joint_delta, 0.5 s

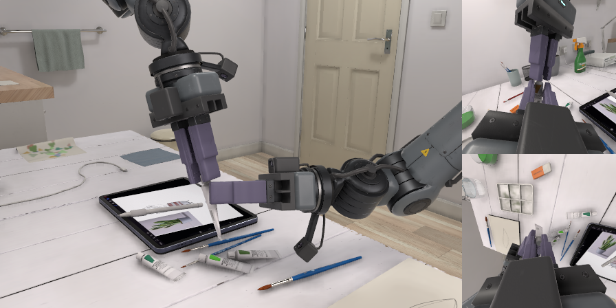R joints 47 26 -62 88 -74 -27 134, 469 -47 173, 6 34 -94, -1 -94 -34, 12. L joints 33 20 -111 68 61 5 36, 463 -30 146, 73 -68 6, -63 -70 -35, 20. Torso joints 553. Base. Camera 902 287 363, -80 -53 -29, -56 83 0

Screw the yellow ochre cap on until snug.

R494496511494494497554497 L500500500500500500500499 B500500500
